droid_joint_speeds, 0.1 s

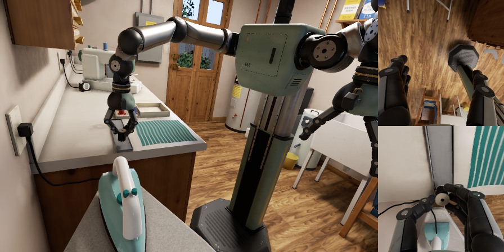R joints 96 3 -119 46 -72 23 -37, 680 -105 72, 1 -1 -100, -99 12 -1, 24, tips 0 -19 144, 23 15 145, 0 23 147, -23 15 145. L joints 6 125 -8 131 -65 25 -138, 349 438 221, 0 0 -100, 0 -100 0, 126, tips 0 76 145, 23 -74 147, 0 -74 147, -23 -74 147. Torso joints 823. Base. Camera 855 566 391, -54 -75 -38, -84 53 12

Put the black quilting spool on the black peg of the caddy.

[0.22, 0.02, 0.05, 0.05, -0.19, 0.11, -0.05, 0.93, 0.000, 0.000, 0.000, 0.000, 0.000, 0.000, 0.000, 0.000, 0.000, 0.000, 0.000, 0.000, -0.01, 0.00, 0.01, -0.01, 0.00, 0.00, 0.00, 0.00, 0.000, 0.000, 0.000, 0.000, 0.000, 0.000, 0.000, 0.000, 0.000, 0.000, 0.000, 0.000, -0.001, 0.000, 0.000, 0.00]
